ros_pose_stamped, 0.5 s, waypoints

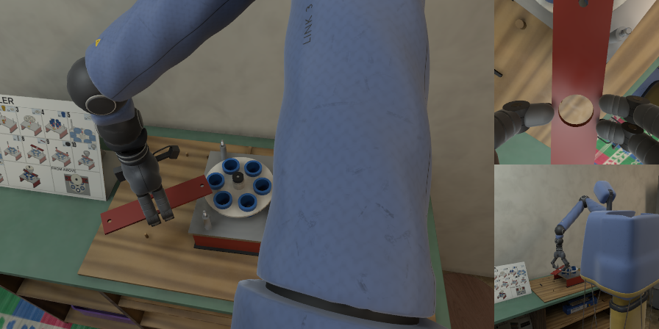R 565 41 208, 0 0 -100, -90 -44 0, 46, tips 0 -36 160, 15 33 161, -15 33 161. Camera 141 -215 907, 61 6 -79, 4 -100 -4
pose: {position: {x: 0.5645, y: 0.0410, z: 0.2078}, orientation: {x: 0.849, y: -0.528, z: 0.000, w: 0.003}}
gripper: {position: 0.0462}
thumb: {thumb_x: 0.0000, thumb_y: -0.0359, thumb_z: 0.1600}
index: {index_x: 0.0152, index_y: 0.0329, index_z: 0.1611}
middle: {middle_x: -0.0152, middle_y: 0.0328, middle_z: 0.1610}

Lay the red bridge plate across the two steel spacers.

pose: {position: {x: 0.6340, y: -0.0411, z: 0.2042}, orientation: {x: 0.967, y: -0.255, z: 0.000, w: 0.004}}
gripper: {position: 0.0314}
thumb: {thumb_x: 0.0000, thumb_y: -0.0199, thumb_z: 0.1529}
index: {index_x: 0.0152, index_y: 0.0205, index_z: 0.1565}
middle: {middle_x: -0.0152, middle_y: 0.0194, middle_z: 0.1560}
